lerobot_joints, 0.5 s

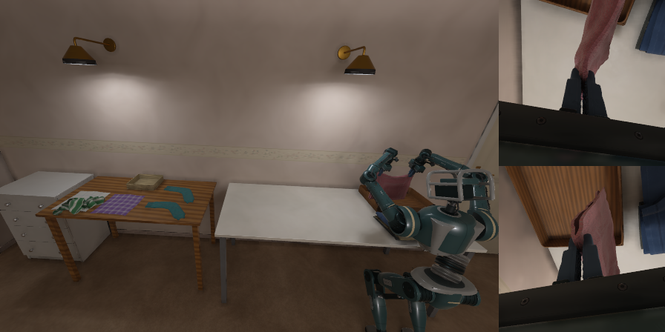R joints 133 22 -103 72 -67 94 -42, 523 -114 1127, 30 0 -95, -95 -1 -30, 5. L joints 122 23 -85 72 100 -104 -39, 525 122 1122, 29 0 -96, -96 -1 -29, 5. Torso joints 260. Base. Camera -971 1102 1790, 92 3 -40, 4 -100 3
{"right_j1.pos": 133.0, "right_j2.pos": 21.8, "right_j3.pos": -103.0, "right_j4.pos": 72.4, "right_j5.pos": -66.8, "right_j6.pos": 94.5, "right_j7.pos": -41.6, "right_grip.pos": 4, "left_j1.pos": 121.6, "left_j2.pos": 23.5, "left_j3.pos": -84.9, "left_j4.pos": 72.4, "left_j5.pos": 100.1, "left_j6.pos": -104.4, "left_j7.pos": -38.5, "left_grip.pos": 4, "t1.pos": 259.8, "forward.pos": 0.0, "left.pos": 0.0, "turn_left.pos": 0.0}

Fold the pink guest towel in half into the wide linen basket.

{"right_j1.pos": 133.1, "right_j2.pos": 21.8, "right_j3.pos": -103.0, "right_j4.pos": 72.6, "right_j5.pos": -66.9, "right_j6.pos": 94.4, "right_j7.pos": -41.4, "right_grip.pos": 0, "left_j1.pos": 121.6, "left_j2.pos": 23.6, "left_j3.pos": -84.9, "left_j4.pos": 72.7, "left_j5.pos": 100.0, "left_j6.pos": -104.3, "left_j7.pos": -38.5, "left_grip.pos": 0, "t1.pos": 259.8, "forward.pos": 4.2, "left.pos": -18.4, "turn_left.pos": 0.0}
